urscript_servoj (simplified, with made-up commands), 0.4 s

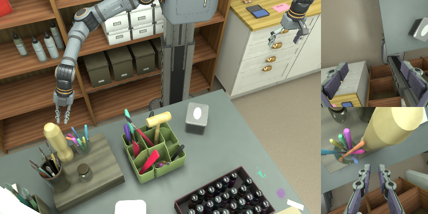R joints 2 71 78 55 -69 -3, 476 -659 273, 27 -30 -92, -14 -95 27, 17. L joints -2 134 119 129 -69 22, 402 337 481, 0 0 -100, 0 -100 0, 106. Torso joints 862. Camera 1224 -353 1240, -60 11 -79, 18 98 0
right: servoj([0.0327, 1.2306, 1.3555, 0.9677, -1.2027, -0.0452])
right: rq_move(214)
left: servoj([-0.0324, 2.3359, 2.0758, 2.2564, -1.1988, 0.3845])
left: rq_move(0)
set_torso([0.862])

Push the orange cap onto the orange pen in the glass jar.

right: servoj([0.0384, 1.2414, 1.2571, 1.2095, -1.1128, 0.1137])
